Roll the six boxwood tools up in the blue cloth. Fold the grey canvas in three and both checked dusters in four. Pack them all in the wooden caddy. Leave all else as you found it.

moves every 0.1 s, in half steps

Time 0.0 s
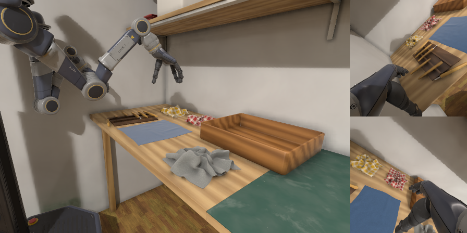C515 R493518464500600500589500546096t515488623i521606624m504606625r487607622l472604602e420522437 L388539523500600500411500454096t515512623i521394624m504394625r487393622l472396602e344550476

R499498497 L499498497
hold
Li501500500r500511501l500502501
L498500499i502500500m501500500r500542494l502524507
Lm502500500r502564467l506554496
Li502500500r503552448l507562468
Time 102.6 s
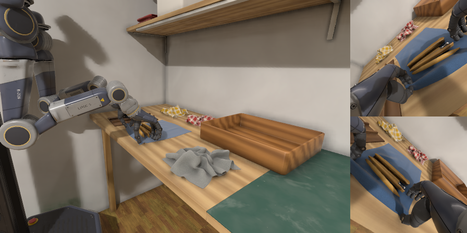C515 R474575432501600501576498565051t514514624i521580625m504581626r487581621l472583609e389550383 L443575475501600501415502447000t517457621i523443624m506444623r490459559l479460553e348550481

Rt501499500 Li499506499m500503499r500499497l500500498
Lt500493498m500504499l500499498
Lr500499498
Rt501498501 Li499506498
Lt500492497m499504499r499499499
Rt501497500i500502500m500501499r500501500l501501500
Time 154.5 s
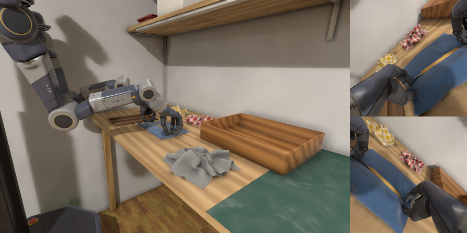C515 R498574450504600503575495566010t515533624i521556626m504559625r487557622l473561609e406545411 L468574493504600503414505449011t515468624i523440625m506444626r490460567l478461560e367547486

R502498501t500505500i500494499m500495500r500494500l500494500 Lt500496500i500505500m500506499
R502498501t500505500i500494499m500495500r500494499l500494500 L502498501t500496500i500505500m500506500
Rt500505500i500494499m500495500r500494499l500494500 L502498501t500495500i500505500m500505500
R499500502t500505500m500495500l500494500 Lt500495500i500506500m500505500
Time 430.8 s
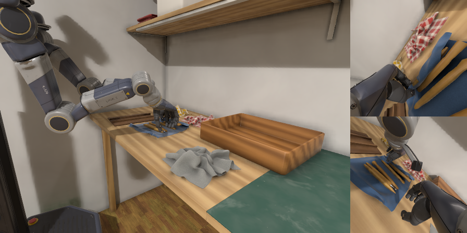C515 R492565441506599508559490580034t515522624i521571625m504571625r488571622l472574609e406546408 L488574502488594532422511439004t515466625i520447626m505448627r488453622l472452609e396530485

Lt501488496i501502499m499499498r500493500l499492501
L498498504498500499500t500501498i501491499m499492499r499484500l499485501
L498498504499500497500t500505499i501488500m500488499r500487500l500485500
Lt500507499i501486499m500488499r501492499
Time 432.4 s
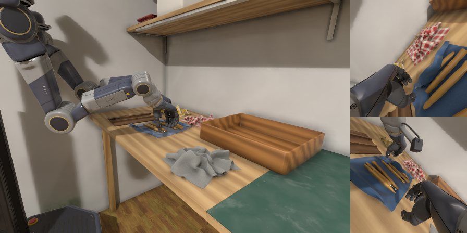C515 R492565441506599508559490580034t515522624i521571625m504571625r488571622l472574609e406546408 L488568504498597522418511444029t515475624i521432625m504431625r488431622l472429609e390535489

L488476516487512494500
L484474519486512493500
L483474521486512493500
L483474521486512493500
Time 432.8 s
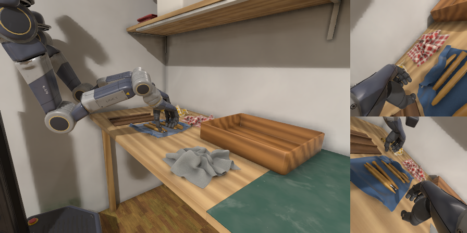C515 R492565441506599508559490580034t515522624i521571625m504571625r488571622l472574609e406546408 L485563508504599512413510451032t514477624i521430625m504430625r488429622l472427609e385537492

L485478517487510494500
L489484514491508496500
L491490509493506497500
hold
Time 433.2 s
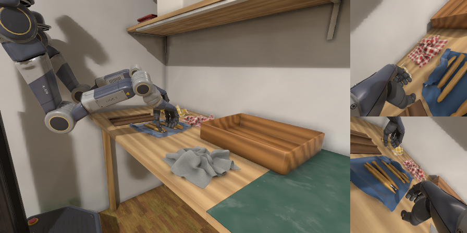C515 R492565442506599508559490580034t515522624i521571625m504571625r488571622l472574609e406546408 L483559511508600504411509456032t514477624i521430625m504430625r488429622l472427609e382539494

hold
hold
hold
R495496511500502500500t500496500i500505500m500505500r500505500l500505500 L492494512500502500500
R490494522497506501500t500489500i500511500m500511500r500511500l500510500 L484490523
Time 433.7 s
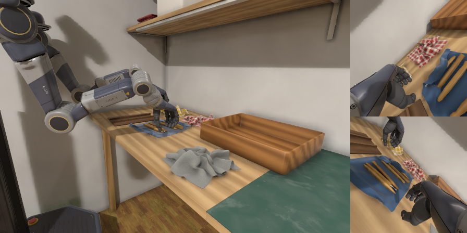C515 R492565442506599508559490580036t515521624i521572625m504572625r488572622l472575609e405546408 L482559512508600504410509457032t514477624i521430625m504430625r488429622l472427609e381539494

R485492531496508503500t500490500 L477490533500504500500
R484492537496508503500l500506500 L474490539500506500500
R483490540496508503500 L474488539500506500500
R481492540496510503500e490494520 L476490535500506500500
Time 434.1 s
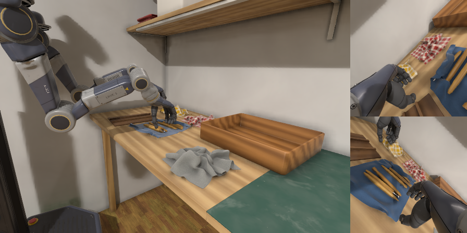C515 R489563450504600505564493576055t515512624i521582625m504582625r488582622l472585609e404546410 L477557520508600503409509460032t514477624i521430625m504430625r488429622l472427609e379540496

R482494542496510503500r500501500 L482492529
R481496544496510503500t500497500i500504500m500503500r500504500l500503500 L487494518500502500500
R479500548496512503500t500494500i500506500m500506500r500507500l501503500 L494496508
R477506551498512504500i500506500
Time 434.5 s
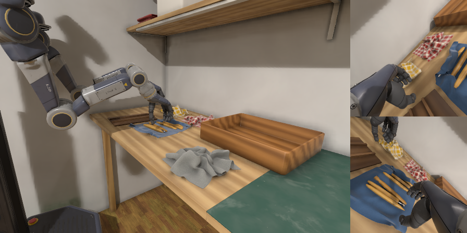C515 R485563460502600502571497571061t515509624i521585625m504585625r487586622l472588609e402544414 L475556524509600503408509462032t514477624i521430625m504430625r488429622l472427609e377540498

R477512556498510504500l501501500 L498498499
R477518556497510501500l500502500
R480520546497508501500l499502499
R485518531499506502500
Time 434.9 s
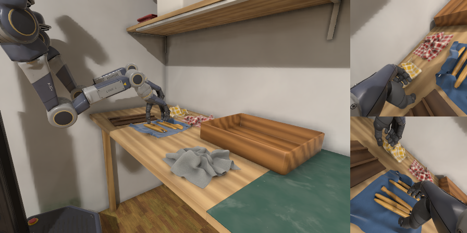C515 R480566471501600500575499566068t515506624i521588625m504588625r487589622l473589609e400544416 L475556525509600503408509462032t514477624i521430625m504430625r488429622l472427609e377540498

R492516516
R496516505
R497518501
R498518499
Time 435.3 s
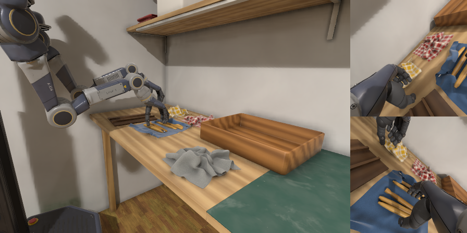C515 R479571474500600500577500564068t515505624i521588625m504588625r487589622l473587610e399544416 L475556525509600503408509462032t514477624i521430625m504430625r488429622l472427609e377540498

R498516499
R498514499
R498512499
R498508499
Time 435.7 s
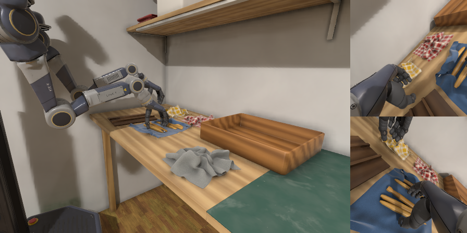C515 R479574474500600500576500564068t515505624i521588625m504588625r487589622l473587610e398544414 L475556525509600503408509462032t514477624i521430625m504430625r488429622l472427609e377540498

R498504499
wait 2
R499498497
Rt500501500i500499500m500499500r500499500
hold
R500500500t500503500i500496500m500497500r500496500l499501499
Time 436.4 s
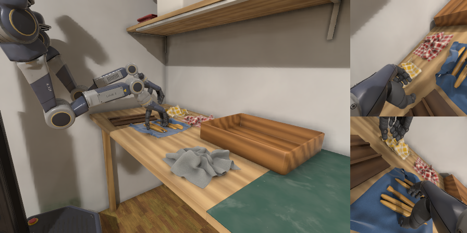C515 R479575474500600500576500564067t515506624i521588625m504588625r487589622l473587610e398545414 L475556525509600503408509462032t514477624i521430625m504430625r488429622l472427609e377540498

R502500501499500502500t500506500i500497500m500499499
R504498502t500504500i500496500m500497500
R503498504t500504500m500499500r500494500l499497499
R503500504t500507500i500496500m500497500r500494500l499497499
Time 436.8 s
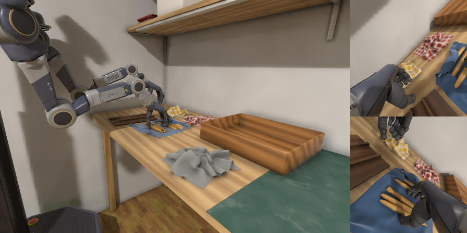C515 R480575475499600500576501564059t515510624i521584625m504585625r488584622l473584611e399544415 L475556525509600503408509462032t514477624i521430625m504430625r488429622l472427609e377540498

R504500502t501512500i500494500m500496500r500494500l500496499
R504498502t501512499i500493500m500495500r500496500l500498499
R503498504t500510499i500493500m500495500r500496500l500496500
R503500504t500508499i500493500m500494500r500494500l500495500
